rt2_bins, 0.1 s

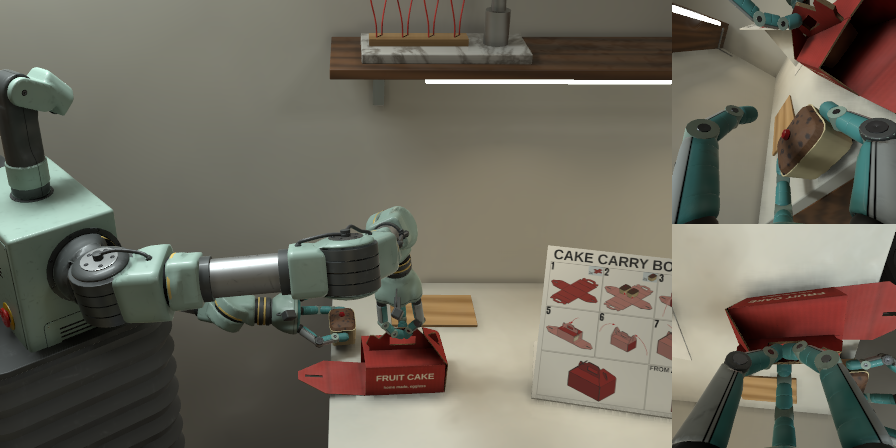R 590 -304 118, 14 -3 -99, -29 96 -6, 0, tips 0 -7 146, 6 1 145, -8 5 147. L 576 -132 73, 81 -59 -7, -54 -68 -50, 82, tips 0 53 147, 36 -21 147, -44 -27 147. Base. Camera -366 -1282 1102, 55 68 -48, 78 -63 0

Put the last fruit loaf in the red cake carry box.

0 128 128 128 128 128 128 234 128 128 128 128 128 128 128 128 128 128 128 128 128 128 128 135 128 129 128 128 128 129 127 127 128 128 128 128
